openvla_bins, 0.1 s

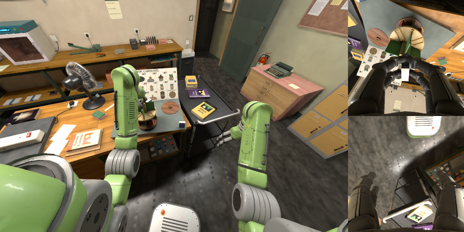R 319 154 633, 0 67 74, -98 -13 12, 126, tips 18 -74 147, 18 74 147, -18 74 147, -18 -74 147. L -201 -86 662, -11 20 97, -89 41 -18, 0, tips 19 7 146, 18 -6 146, -18 -16 147, -18 13 147. Base. Head 10 48. Camera 790, 0 -67 -74

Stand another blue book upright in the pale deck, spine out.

128 128 128 128 128 128 255 128 128 128 128 128 128 128 128 128 128 128 128 141 132 137 112 120 113 0 128 128 128 128 128 128 128 128 128 128 128 128 128 128 128 128 128
